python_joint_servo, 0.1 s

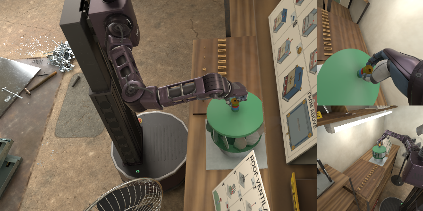R joints 70 79 -57 79 105 -72 -38, 479 -438 274, 1 -1 -100, 83 56 0, 23, tips 14 21 104, 20 56 105, 5 57 104, -8 33 54, -18 33 49. Torso joints 762. Base. Camera 380 -1284 1356, -13 62 -77, 98 -2 -18
arm.servo_j([1.218, 1.387, -0.991, 1.385, 1.834, -1.257, -0.655])
arm.gripper.move(0.023)
arm.move_thumb(0.014, 0.021, 0.104)
arm.move_index(0.020, 0.056, 0.105)
arm.move_middle(0.005, 0.057, 0.104)
arm.move_ring(-0.008, 0.033, 0.054)
arm.move_little(-0.018, 0.033, 0.049)
torso.move(0.762)
base.move(0.000, 0.000, 0.000)

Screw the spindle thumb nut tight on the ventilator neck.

arm.servo_j([1.268, 1.424, -1.070, 1.454, 1.768, -1.178, -0.395])
arm.gripper.move(0.006)
arm.move_thumb(0.014, 0.039, 0.099)
arm.move_index(0.019, 0.049, 0.103)
arm.move_middle(0.005, 0.051, 0.102)
arm.move_ring(-0.008, 0.033, 0.052)
arm.move_little(-0.018, 0.033, 0.048)
